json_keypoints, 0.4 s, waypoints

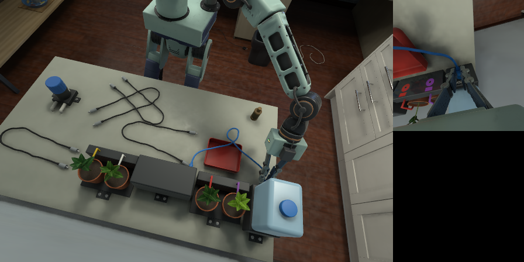R 539 581 57, 48 8 -87, -17 98 -1, 12. Base. Camera 790 370 703, -45 -10 -89, -37 93 8
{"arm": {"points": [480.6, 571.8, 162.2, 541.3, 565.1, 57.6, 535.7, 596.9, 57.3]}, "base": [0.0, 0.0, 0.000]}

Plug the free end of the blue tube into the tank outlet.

{"arm": {"points": [504.7, 568.8, 162.5, 568.7, 569.0, 60.6, 565.4, 588.7, 60.4]}, "base": [-0.5, -0.1, 0.001]}
